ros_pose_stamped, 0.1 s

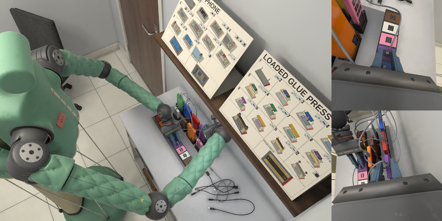R 835 87 183, -29 65 -71, 91 42 1, 23. L 672 73 61, 29 -65 -70, -91 -42 1, 23. Base. Camera 578 -699 1625, 2 54 -84, 100 -9 -3
right_pose: {position: {x: 0.8348, y: 0.0871, z: 0.1833}, orientation: {x: -0.494, y: -0.780, z: -0.210, w: 0.322}}
right_gripper: {position: 0.0228}
left_pose: {position: {x: 0.6715, y: 0.0726, z: 0.0607}, orientation: {x: 0.780, y: -0.494, z: 0.322, w: 0.210}}
left_gripper: {position: 0.0226}
base: {forward: 0.0000, left: 0.0000, turn_left: 0.000}

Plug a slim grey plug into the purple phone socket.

right_pose: {position: {x: 0.8349, y: 0.0873, z: 0.1831}, orientation: {x: -0.494, y: -0.780, z: -0.209, w: 0.321}}
left_pose: {position: {x: 0.6717, y: 0.0727, z: 0.0600}, orientation: {x: 0.780, y: -0.494, z: 0.323, w: 0.209}}
left_gripper: {position: 0.0228}
